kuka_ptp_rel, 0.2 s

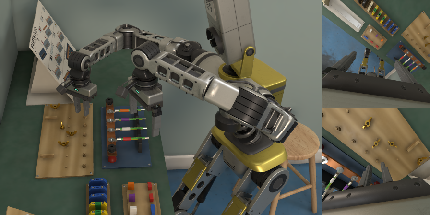R joints 72 73 -68 105 -94 96 2, 409 -373 81, 0 0 -100, 48 -87 0, 26. L joints 131 19 -100 85 -52 97 -114, 401 45 311, 0 0 -100, 0 -100 0, 110. Torso joints 338. Base. Camera 986 986 1152, -46 -67 -58, -84 54 4

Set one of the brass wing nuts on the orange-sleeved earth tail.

R: PTP_REL {A1 4.35, A2 -4.03, A3 -4.99, A4 -11.65, A5 -0.54, A6 -1.44, A7 -29.69}
L: PTP_REL {A1 0.24, A2 -0.14, A3 0.16, A4 -0.48, A5 0.20, A6 0.43, A7 -0.14}
SET_torso({t1 -3.2})
